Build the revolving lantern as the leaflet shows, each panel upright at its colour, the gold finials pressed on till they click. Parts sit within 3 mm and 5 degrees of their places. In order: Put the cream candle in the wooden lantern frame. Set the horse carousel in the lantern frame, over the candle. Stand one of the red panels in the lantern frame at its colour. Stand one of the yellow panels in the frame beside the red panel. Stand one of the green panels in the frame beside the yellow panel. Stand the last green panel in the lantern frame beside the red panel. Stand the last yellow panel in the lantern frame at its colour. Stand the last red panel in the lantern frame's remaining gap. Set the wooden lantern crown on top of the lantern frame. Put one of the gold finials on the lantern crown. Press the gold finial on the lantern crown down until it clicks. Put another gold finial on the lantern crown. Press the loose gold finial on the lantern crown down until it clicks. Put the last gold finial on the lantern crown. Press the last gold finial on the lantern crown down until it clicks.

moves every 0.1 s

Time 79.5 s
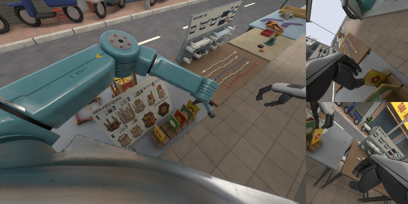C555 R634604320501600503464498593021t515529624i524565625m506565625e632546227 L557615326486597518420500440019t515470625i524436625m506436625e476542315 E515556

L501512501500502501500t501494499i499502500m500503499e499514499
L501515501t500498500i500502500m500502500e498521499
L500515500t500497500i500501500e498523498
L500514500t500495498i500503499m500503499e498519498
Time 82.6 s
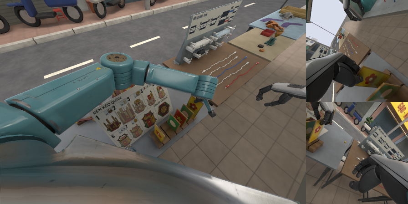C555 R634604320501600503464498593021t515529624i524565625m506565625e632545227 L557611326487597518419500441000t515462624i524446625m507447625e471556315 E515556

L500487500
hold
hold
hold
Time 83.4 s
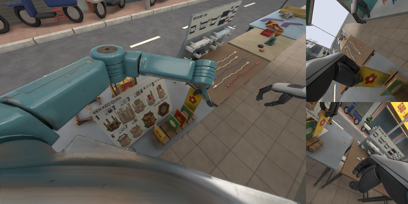C555 R634604320501600503464498593021t515529624i524565625m506565625e632545227 L552600332488597520417501444000t515462624i524446625m507447625e465550319 E515556

L478460529501507500500
L478459529501507500500
L477460529501506500500e474477507
L477460529501506500500e476478505
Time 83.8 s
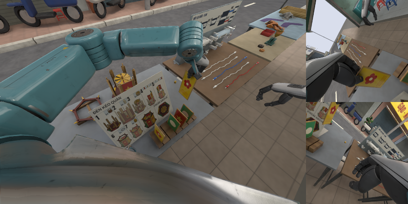C555 R634604320501600503464498593021t515529624i524565625m506565625e632545227 L543582344491597522412502453000t515462624i524446625m507447625e453541322 E515556

L477459529500507500500e479480503
L478459529500507500500e481481501
L478460530501507499500t500494499i500502500m499504498e483483500
L477460530501507499500
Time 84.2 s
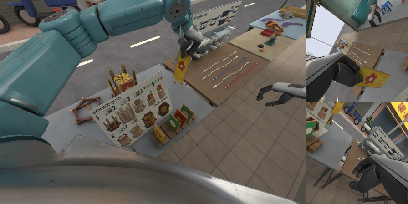C555 R634604320501600503464498593021t515529624i524565625m506565625e632545227 L533564357494597524407503463000t515462624i524446625m507447625e444533323 E515556

L473463530501507500500
L468468529501507500500
L461480527501508500500
L454492525501508500500
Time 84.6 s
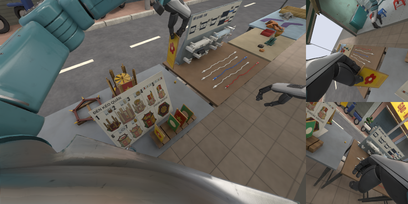C555 R634604320501600503464498593021t515529624i524565625m506565625e632546227 L522552368497597525404504472000t515461625i524445626m506447625e437529323 E515556

L451506520501508500500
L451515515501508499500
L451522512501507499500e462516493
L452524511501507500500e465514491
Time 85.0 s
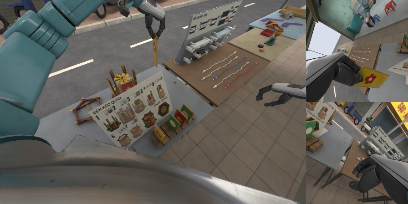C555 R634604320501600503464498593021t515529624i524565625m506565625e632546227 L498556376502596527401506485000t515461625i524445626m506447625e422535321 E515556

L452525511500507500500
L452524511500507500500
L452525510501506500500
L454524509501506500500
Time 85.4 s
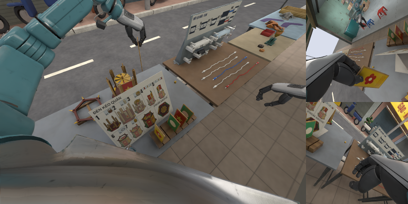C555 R634604320501600503464498593021t515529624i524565625m506565625e632545227 L478567381505596528400506495000t515461625i524445626m506447625e409542316 E515556

L462519508500505500500
L473514506500504500500
L487507503
L496503501
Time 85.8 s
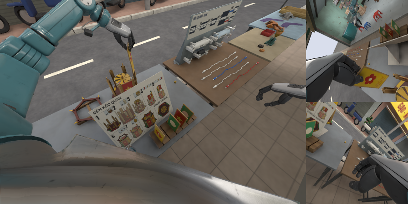C555 R634604320501600503464498593021t515529624i524565625m506565625e632545227 L466573384507596528400507501000t515461625i524445626m506447625e405545314 E515556

hold
hold
hold
hold
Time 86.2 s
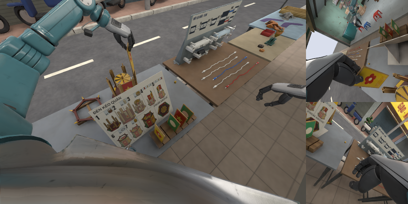C555 R634604320501600503464498593021t515529624i524565625m506565625e632545227 L466574384506596528400506501000t515461625i524445626m506447625e405545314 E515556

hold
L500505501498501501500
L500511501496502503500
L501513501496502503500
